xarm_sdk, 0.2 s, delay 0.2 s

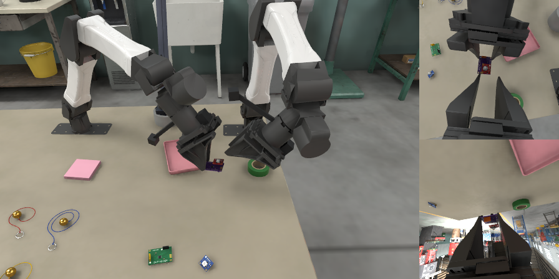R 337 152 92, 19 60 -78, -98 20 -8, 34. L 335 221 140, -7 -61 -79, -96 27 -13, 35. Camera 875 205 564, -80 -5 -60, -5 100 -2
right.set_servo_cartesian([336.9, 152.1, 92.2, -174.2, 38.3, -98.0])
right.set_gripper_position(383)
left.set_servo_cartesian([335.1, 221.4, 139.6, -170.9, -37.0, -111.1])
left.set_gripper_position(395)

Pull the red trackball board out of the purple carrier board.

right.set_gripper_position(270)
left.set_servo_cartesian([337.7, 218.9, 136.5, -171.5, -38.4, -109.2])
